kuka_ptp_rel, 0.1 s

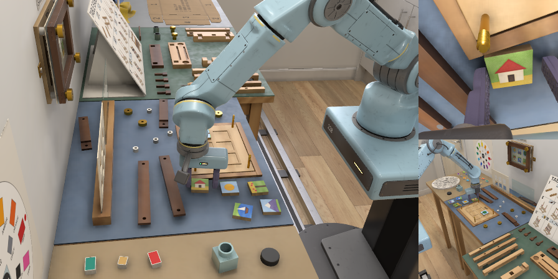R joints -26 53 -16 92 9 44 86, 607 151 17, 0 0 -100, -99 14 0, 49. Torso joints 517. Base. Camera 715 882 640, -16 -81 -56, -99 15 6

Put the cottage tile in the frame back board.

PTP_REL {A1 0.03, A2 -0.03, A3 0.01, A4 0.08, A5 0.03, A6 -0.07, A7 -0.03}
GRIP(36.2)
